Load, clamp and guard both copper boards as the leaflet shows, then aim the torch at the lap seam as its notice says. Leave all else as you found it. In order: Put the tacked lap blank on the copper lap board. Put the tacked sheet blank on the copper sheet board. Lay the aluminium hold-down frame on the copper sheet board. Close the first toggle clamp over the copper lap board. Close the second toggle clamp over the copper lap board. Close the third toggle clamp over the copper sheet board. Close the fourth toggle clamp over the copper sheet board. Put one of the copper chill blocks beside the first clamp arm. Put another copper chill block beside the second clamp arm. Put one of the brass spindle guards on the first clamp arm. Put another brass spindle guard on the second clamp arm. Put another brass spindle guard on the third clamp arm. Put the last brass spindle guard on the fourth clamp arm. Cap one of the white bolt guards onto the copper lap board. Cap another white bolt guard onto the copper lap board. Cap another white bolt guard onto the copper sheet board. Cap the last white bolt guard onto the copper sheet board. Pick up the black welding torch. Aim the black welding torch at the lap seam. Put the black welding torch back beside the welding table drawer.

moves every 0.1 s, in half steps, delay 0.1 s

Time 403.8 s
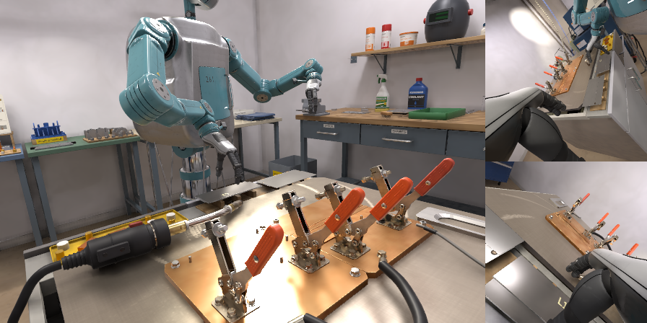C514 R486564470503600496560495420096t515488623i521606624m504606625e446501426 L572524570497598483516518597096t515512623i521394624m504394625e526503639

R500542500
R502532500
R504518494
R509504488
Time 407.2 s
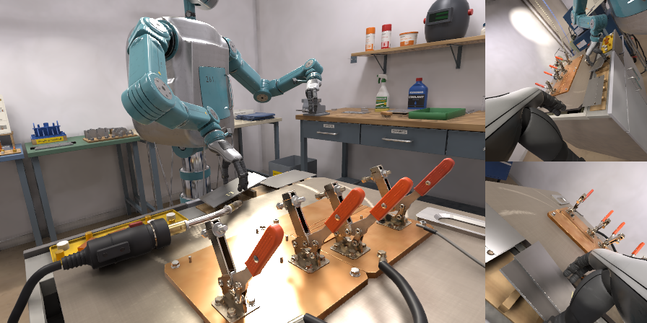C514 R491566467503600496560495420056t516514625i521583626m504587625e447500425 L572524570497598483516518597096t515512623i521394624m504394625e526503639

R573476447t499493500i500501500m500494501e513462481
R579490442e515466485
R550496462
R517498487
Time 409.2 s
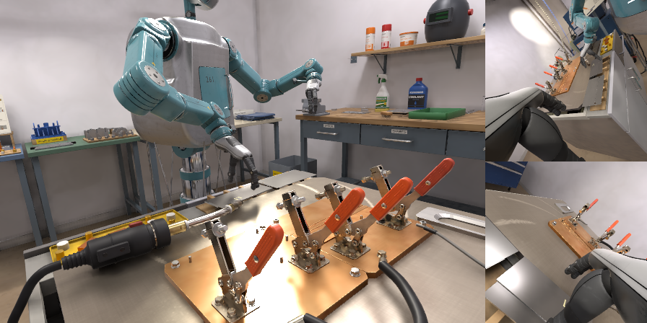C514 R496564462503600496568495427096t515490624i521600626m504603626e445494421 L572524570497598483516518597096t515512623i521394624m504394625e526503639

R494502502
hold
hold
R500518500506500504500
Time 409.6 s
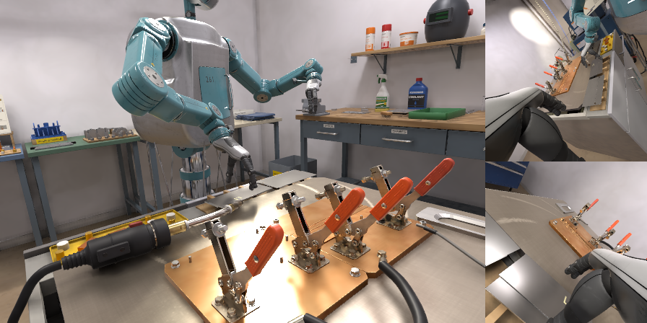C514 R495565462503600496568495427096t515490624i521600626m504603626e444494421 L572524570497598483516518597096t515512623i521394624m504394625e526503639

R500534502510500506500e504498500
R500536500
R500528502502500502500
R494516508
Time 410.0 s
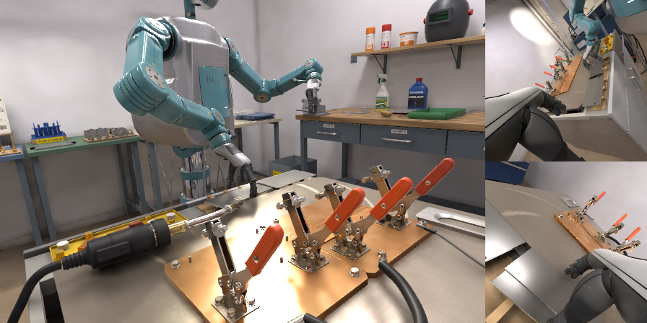C514 R495571463500600500568500427096t515490624i521600626m504603626e445495422 L572524570497598483516518597096t515512623i521394624m504394625e526503639

R489504515
R487500517
R485500519i500502499
R485500521
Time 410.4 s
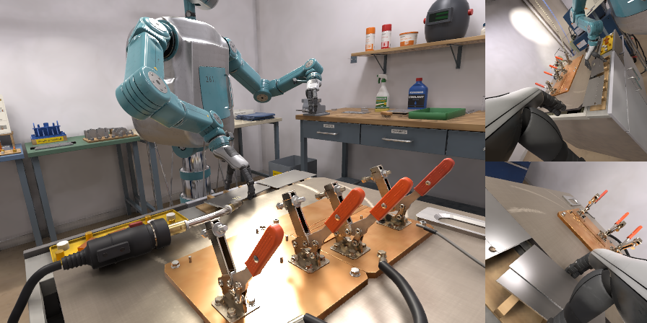C514 R493572466500600500568500427096t515490624i521602626m504603626e445497423 L572524570497598483516518597096t515512623i521394624m504394625e526503639

R485502519i500503499
R487504515498500498500
R489506514496500496500
R489510514494500496500i500503499m500498500
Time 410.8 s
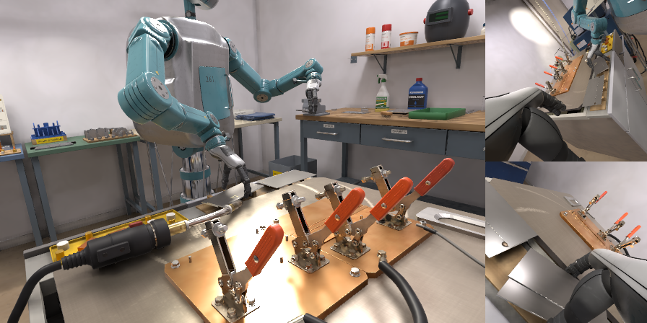C514 R491572469501600499568499427096t515490624i521603625m504605625e445500425 L572524570497598483516518597096t515512623i521394624m504394625e526503639

R491510512494500496500
R498508502m500497500
R502504492m500496500
R504500492500500500500i501500500m500495500
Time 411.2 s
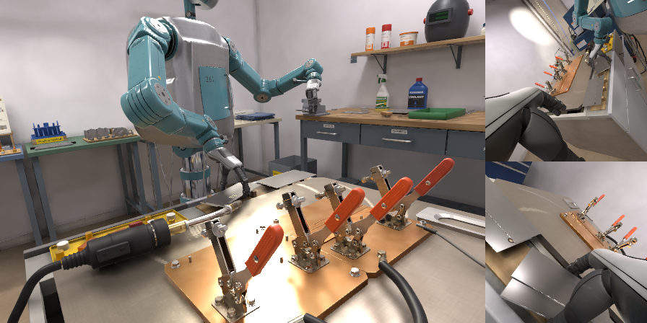C514 R490574470504600496568495427096t515490624i521605625m504605625e445503427 L572524570497598483516518597096t515512623i521394624m504394625e526503639

R502500496i500499500
hold
Rm500499501
R500500498500498500500
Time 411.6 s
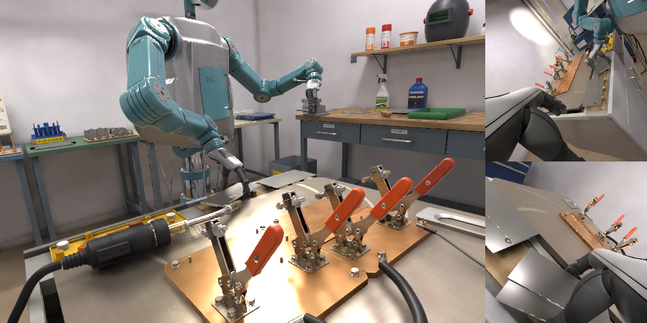C514 R490574470504600496568495427096t515490624i521601626m504602625e445502426 L572524570497598483516518597096t515512623i521394624m504394625e526503639

R496500494500486500500e497484488
R492500492500474500500i500504499m500501500
R492498490500472500500
R494498490500476500500
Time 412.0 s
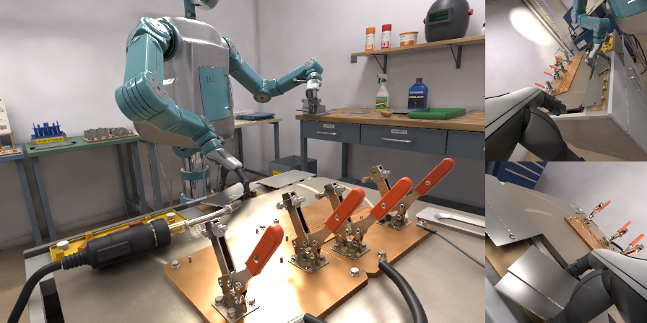C514 R489574468504600497577495436096t515490624i521602626m504602626e444499424 L572524570497598483516518597096t515512623i521394624m504394625e526503639

R498500494500484500500i500501500m500501500
hold
Ri500499500
hold
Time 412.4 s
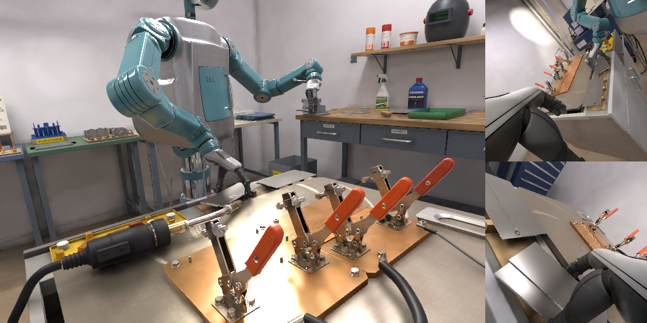C514 R489574467504600497583495444096t515490624i521604625m504603626e441496422 L572524570497598483516518597096t515512623i521394624m504394625e526503639

Rt500504501i500496501m500498500
Rt500510501i500491501m500492500
Rt500513500i500487500m500489500
Rt500510500i500493500m500489500
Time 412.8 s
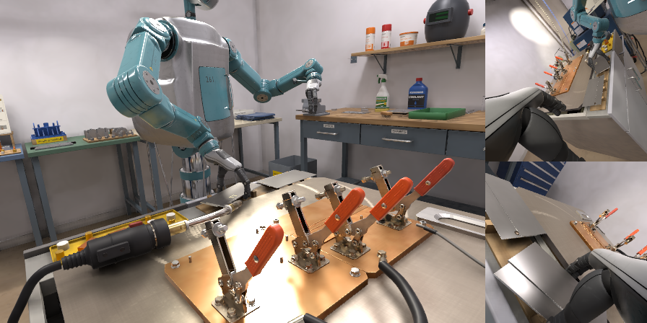C514 R489574467504600497583495444085t515498625i521597626m504598626e441496422 L572524570497598483516518597096t515512623i521394624m504394625e526503639

Rt500501501i500499501m499500500
Rt500513502i500494502m500498500
Rt501525501i499485501m500494499
Rt501528500i499482501m500491500
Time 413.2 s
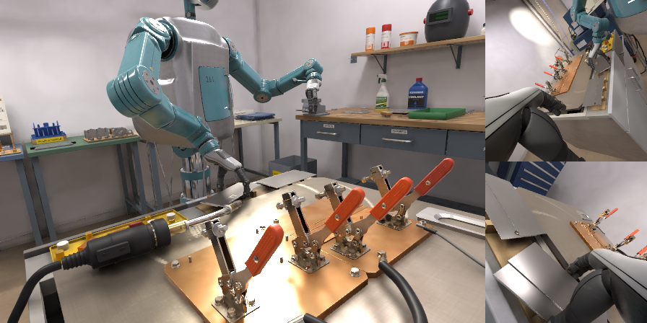C514 R489574467504600497583495444080t515500625i521595626m504596625e441496422 L572524570497598483516518597096t515512623i521394624m504394625e526503639

Rt501527500i499482501m500490500
Ri500482501
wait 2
R500480500
R502460498
R517452489500504498500e503476488
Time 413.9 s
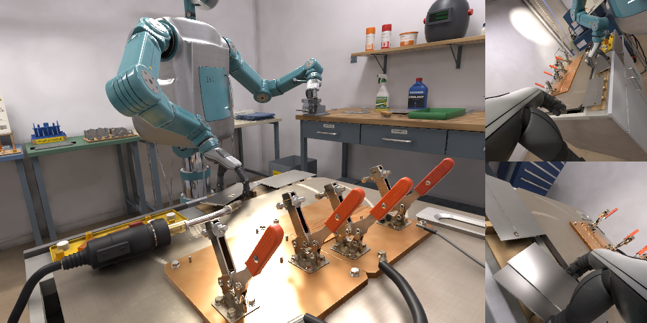C514 R489572467504600497583495444079t515501625i521594626m504595626e441495421 L572524570497598483516518597096t515512623i521394624m504394625e526503639

R529460479500508500500t501520497i499485499m500492499e511474488
R552464464500512500500t501519494i500482496m500483498e517474489
R570470451500516500500t499488499i501503499m500494500e522474491
R566482455500514500500e524482495
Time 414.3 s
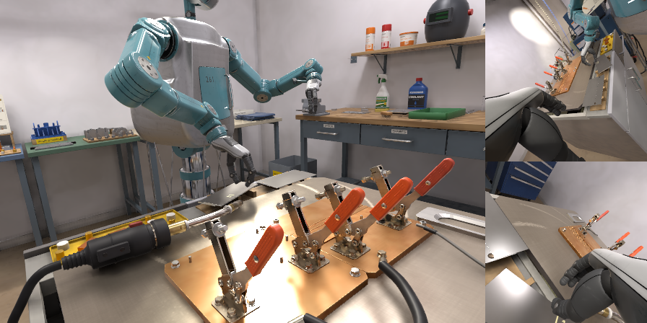C514 R497563461504600497579495438023t516534622i521568625m504577624e442490419 L572525570497598483516518597096t515512623i521394624m504394625e526503639

R535492478500508500500i500510501
hold
hold
R494502506500498500500t500497500i500503500m500503500
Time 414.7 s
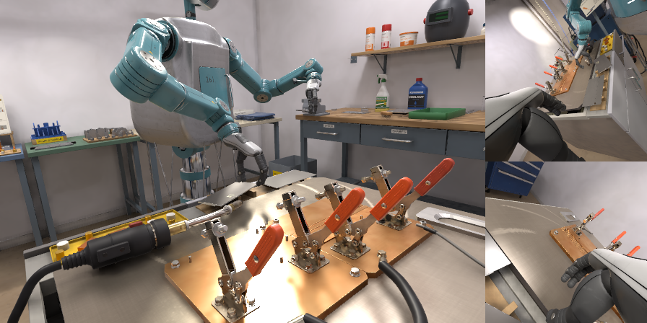C514 R504561457504600497575495434049t515515624i521579626m504579625e445487418 L572524570497598483516518597096t515512623i521394624m504394625e526503639

R486504509500496500500t500491500i500508500m500508500
R479506513500494500500t500486500i500513500m500513500
R477506517500494500500t500483500i500516500m500516500
R475506519500494500500t500485500i500513500m500516500
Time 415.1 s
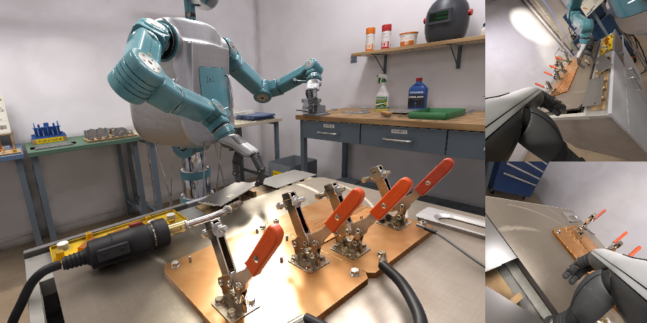C514 R500562459504600497577495437071t515504624i521590626m504590625e444488418 L572524570497598483516518597096t515512623i521394624m504394625e526503639

R473508519500494500500t500490500
R473508519500494500500i500505500
R475508519500494500500
R475506519500494500500
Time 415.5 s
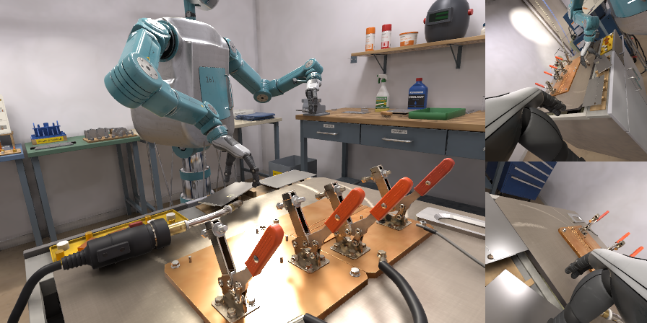C514 R495564463504600497580495440096t515491624i521602625m504603625e442490419 L572524570497598483516518597096t515512623i521394624m504394625e526503639

R475506519500494500500e498506502
R477506517500494500500
R481506515500494500500
R483504511500496500500 L500500500
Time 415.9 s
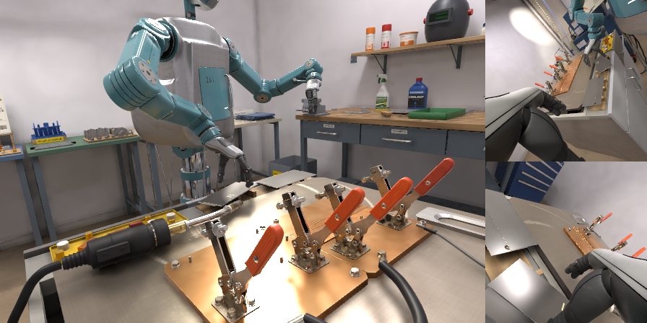C514 R490565467504600497583495444096t515491624i521602626m504603625e441491419 L572524570497598483516518597096t515512623i521394624m504394625e526504640

R488504507
R494502504500498500500
hold
R500500500
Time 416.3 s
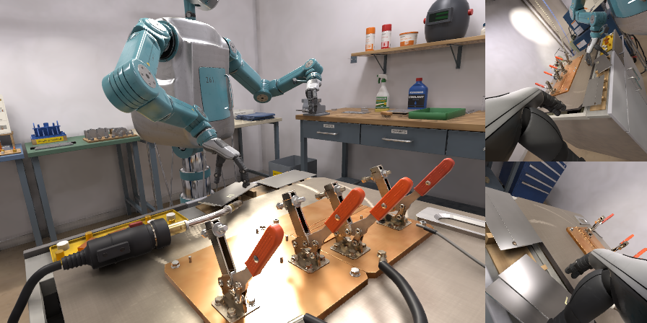C514 R488566468504600497584495446096t515491624i521602626m504603625e440493420 L572524570497598483516518597096t515512623i521394624m504394625e526504640

hold
R500504500
R496518500
R492534498502500502500
R492538498
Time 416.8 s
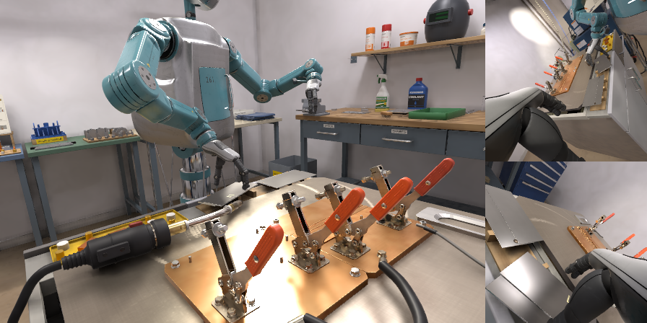C514 R487568468504600497584495446096t515491624i521602626m504603625e440493420 L572525570497598483516518597096t515512623i521394624m504394625e526504640

R498532500
R504520498
R506508496
R504502496
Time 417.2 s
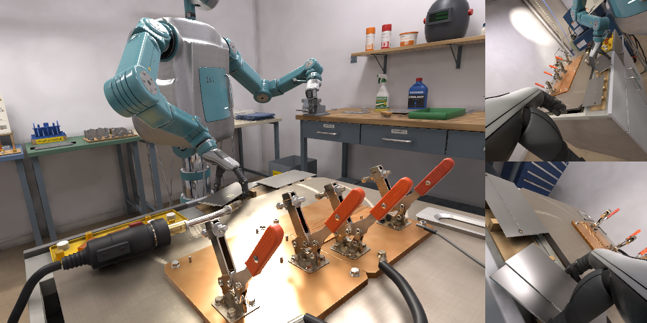C514 R487574468504600498584496446096t515491624i521602626m504603625e440495421 L572525570497598483516518597096t515512623i521394624m504394625e526504640

hold
hold
hold
Rt500507501i500497500m500495500
Rt500513501i500492500m500489500
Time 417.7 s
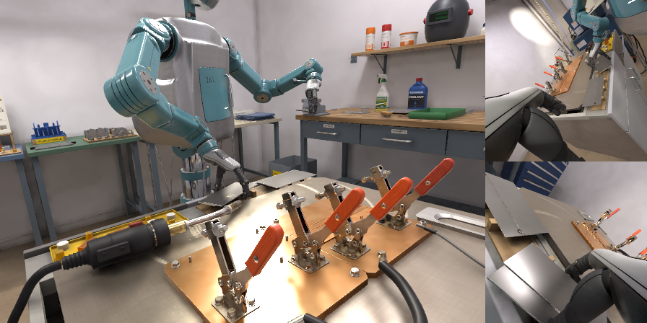C514 R487574468504600498584496446096t515491624i521601626m504603625e440495421 L572524570497598483516518597096t515512623i521394624m504394625e526504640

Rt500502500i500492499m500488500
Rt500497500i500495499m500488500
Rt500506501i500503500m500501500
Rt501521502i500498502m500500499
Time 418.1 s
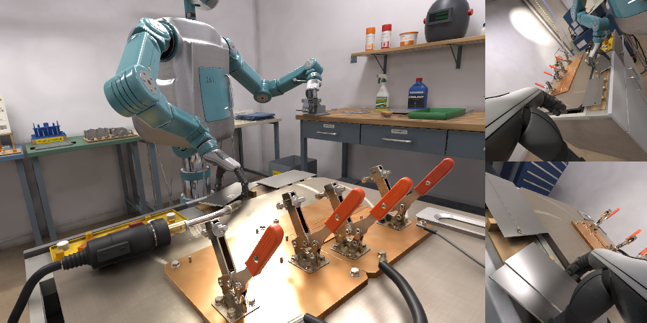C514 R488574467504600498584496445084t515493624i521593626m504591626e440495421 L572525570497598483516518597096t515512623i521394624m504394625e526504640

Rt501532500i500489502m500496499
Rt501529500i499484502m500490500
Ri499482502m500488500
hold
hold
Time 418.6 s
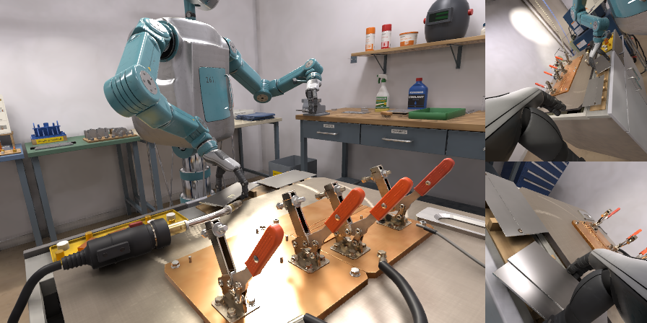C514 R487574468503600498584496446080t515500625i521596627m504594625e440495421 L572524570497598483516518597096t515512623i521394624m504394625e526504640

Ri500483501
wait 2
R500498500
R500494500
R500490500
R500488500e504492496
R500486500
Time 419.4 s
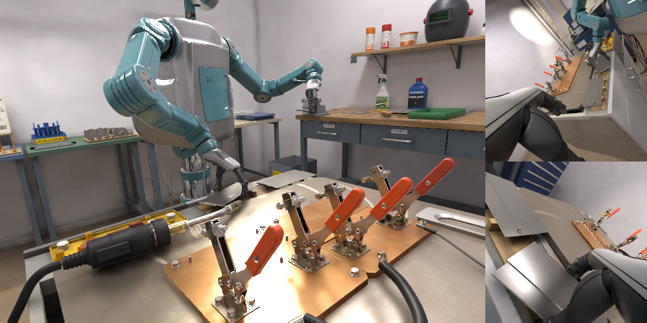C514 R487574467503600498584496446079t516500625i521595626m504594625e439495421 L572525570497598483516518597096t515512623i521394624m504394625e526504640

R500486502
R500488502
R500488500
hold
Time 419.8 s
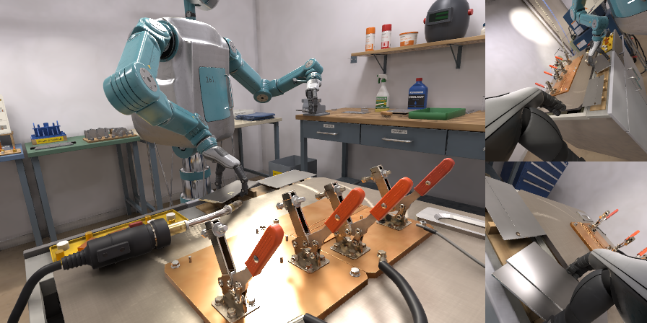C514 R487572468504600498584496446079t516500625i521595626m504594625e440494420 L572524570497598483516517597096t515512623i521394624m504394625e526503640

R500494500
Rt499527499i499485501
hold
hold
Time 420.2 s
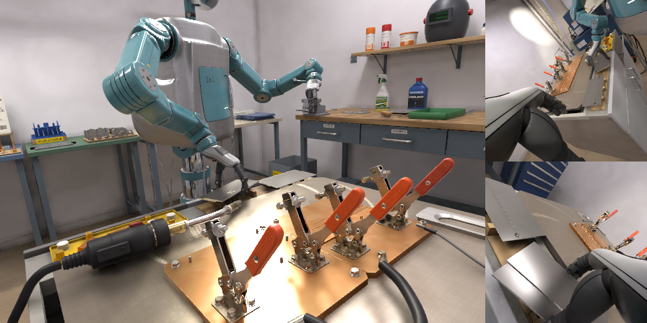C514 R487571467504600498584496446079t515500625i521595626m504594625e440493420 L572525570497598483516518597096t515512623i521394624m504394625e526503639

R504486498
R506476496
R510472492
R510482490t503520495i500484497m500487498
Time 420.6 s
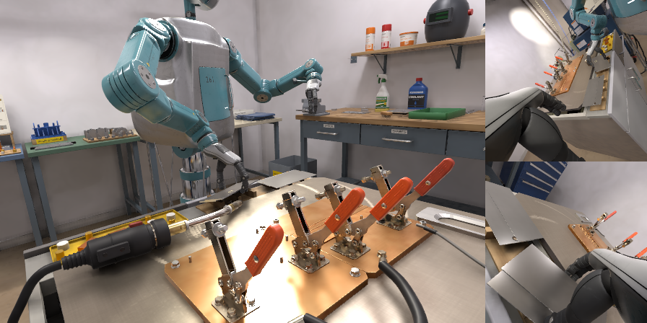C514 R488569467504600498584495445069t514507626i521592627m504591625e439492420 L572524570497598483516518597096t515512623i521394624m504394625e526503639

R519486489500502500500t501485500i501503498m500500501
R519490489500504500500m500503501
R510496494
hold
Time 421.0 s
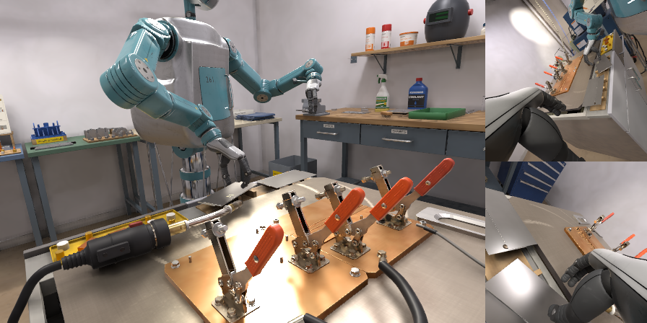C514 R492565465504600498583496444051t516516625i521581626m504583626e440490419 L572525570497598483516518597096t515512623i521394624m504394625e526503639

R500500500
hold
R500500500
R496502502t500494500i500506500m500506500
R492502504t500488500i500512500m500512500
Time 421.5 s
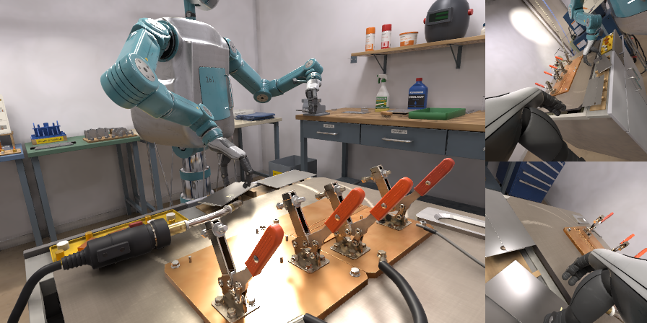C514 R492565465504600498583496444060t515509625i521584625m504585626e440490419 L572525570497598483516518597096t515512623i521394624m504394625e526503639

R490504508500498500500t500485500i500516500m500516500
R488504507498498498500t500487499i500513500m500513500
R488504507498498498500
R488504509
